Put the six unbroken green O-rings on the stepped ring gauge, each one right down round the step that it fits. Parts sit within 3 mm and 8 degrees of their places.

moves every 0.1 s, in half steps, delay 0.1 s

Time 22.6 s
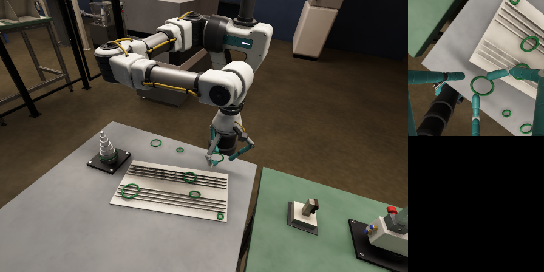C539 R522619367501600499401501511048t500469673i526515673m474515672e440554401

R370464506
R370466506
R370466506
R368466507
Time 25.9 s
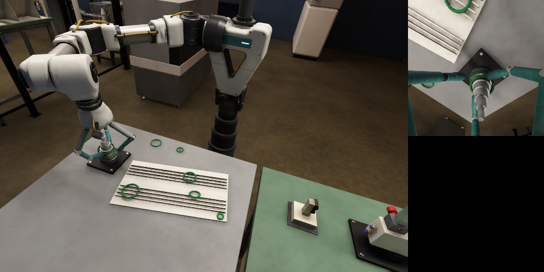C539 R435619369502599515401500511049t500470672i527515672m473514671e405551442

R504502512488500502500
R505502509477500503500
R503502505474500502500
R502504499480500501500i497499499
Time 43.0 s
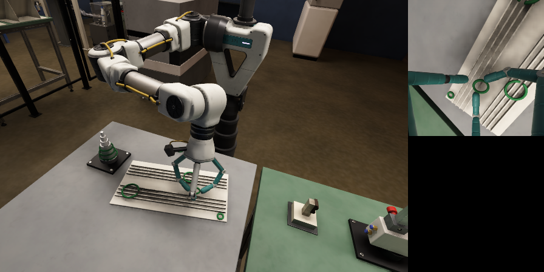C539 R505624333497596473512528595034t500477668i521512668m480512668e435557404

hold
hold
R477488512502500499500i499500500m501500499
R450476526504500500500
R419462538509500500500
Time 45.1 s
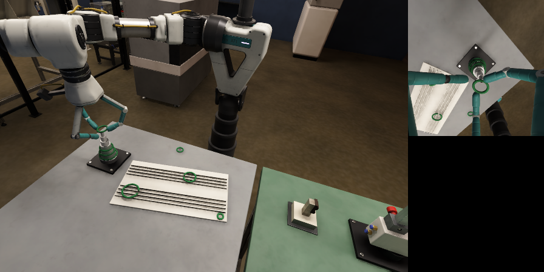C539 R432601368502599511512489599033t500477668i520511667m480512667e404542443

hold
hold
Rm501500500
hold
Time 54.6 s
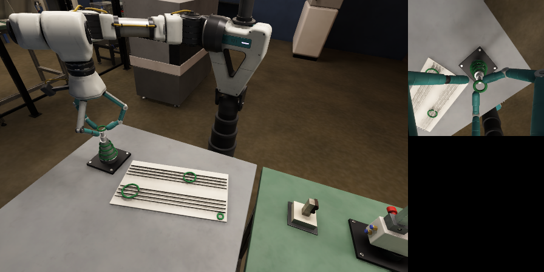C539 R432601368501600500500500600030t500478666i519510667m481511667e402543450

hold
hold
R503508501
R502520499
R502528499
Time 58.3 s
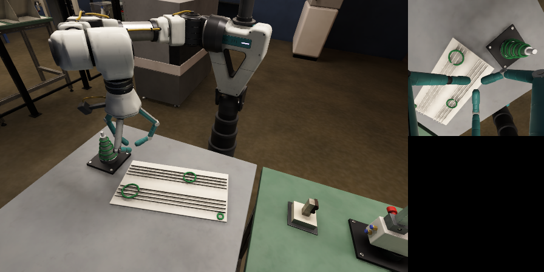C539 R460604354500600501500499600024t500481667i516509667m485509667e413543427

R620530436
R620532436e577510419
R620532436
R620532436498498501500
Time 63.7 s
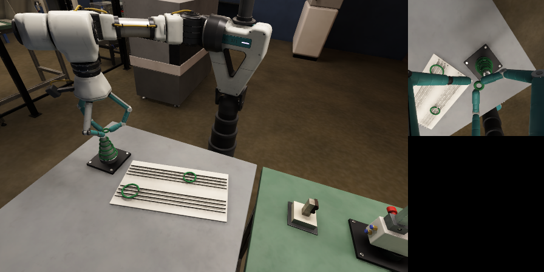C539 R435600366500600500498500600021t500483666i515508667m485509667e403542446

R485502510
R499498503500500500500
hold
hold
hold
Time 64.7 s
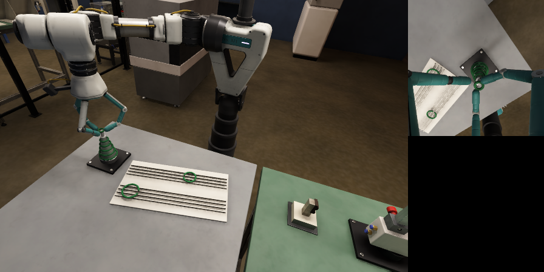C539 R432602368500600494498506600021t500483666i515508667m485509667e401544454

R504514500
R504516503
R503520501
R503516501
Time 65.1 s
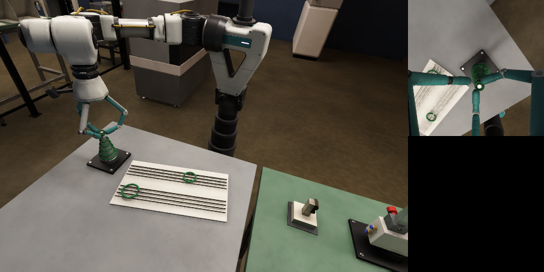C539 R432605367500600492499508600021t500483666i515508667m485508667e400545455

hold
hold
hold
hold
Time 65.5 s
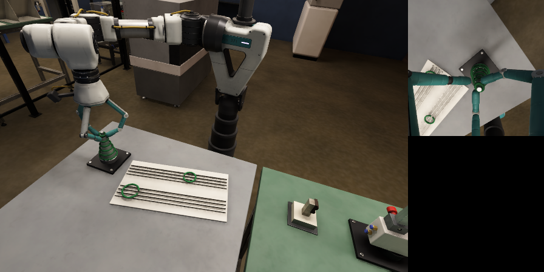C539 R432607367500600492499508600022t500483666i515508667m485508667e400546455

hold
R502498504t500498504i500501503m500500503
R503498505t500488518i508505517m492505517
R503496510t500481527i517511527m483510527
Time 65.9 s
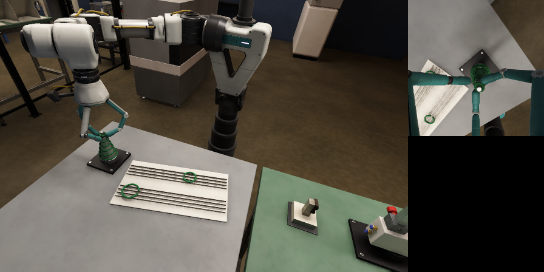C539 R432607367500600492499508600022t500483667i516508668m484508668e400546455

R504492512t500476525i518511524m482511524
R503474510t500484514
R503452505t500491506i508504506m492505506e498480505
R504422503e501468497
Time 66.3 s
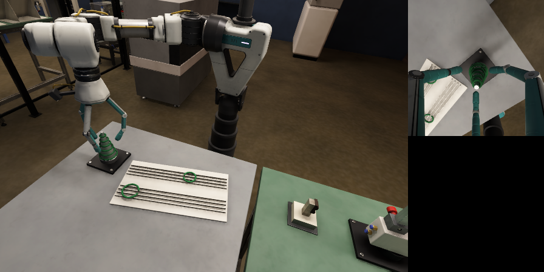C539 R432606369500600492499508600071t500456698i535521696m465520696e400545457

R506400506e502464495
R517392523e500464504
R530400548e496468522
R545422576e493474542
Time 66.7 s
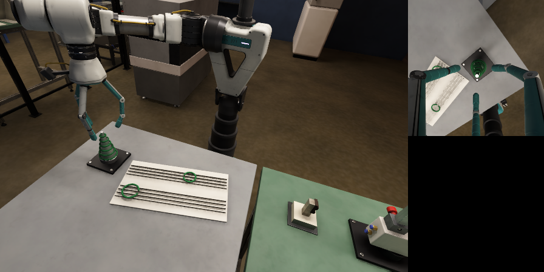C539 R432591370500600492499508600080t500453700i540523699m460523699e400539456

R554446594
R555466595
R548476583
R532486553
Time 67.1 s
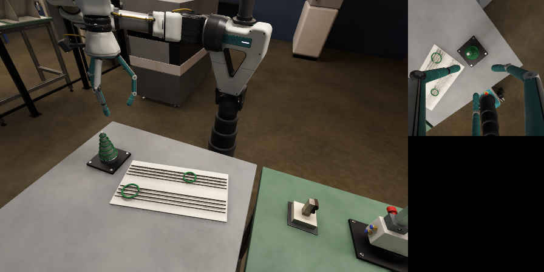C539 R440580384499600491499509600080t500453700i540523699m460523699e399536463

hold
R506496508
hold
hold
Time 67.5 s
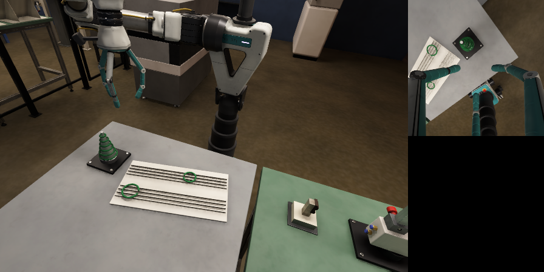C539 R444579391500600492499508600080t500453700i540523699m460523699e398535467

hold
hold
hold
hold
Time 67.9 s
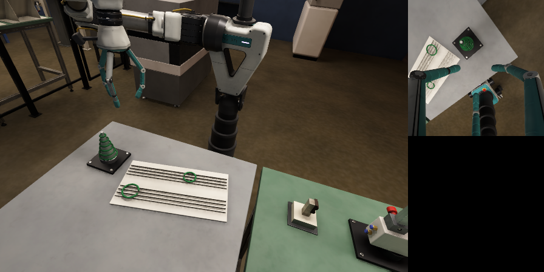C539 R444579391500600492499508600080t500453700i540523699m460523699e399535467

hold
hold
hold
hold
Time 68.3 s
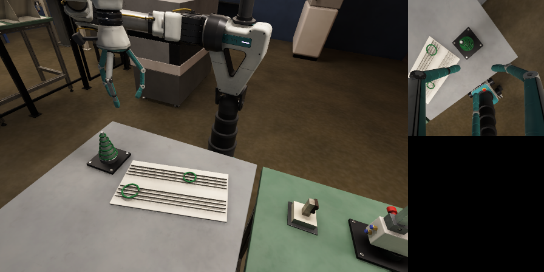C539 R444579391500600492499508600080t500453700i540523699m460523699e399535467

done
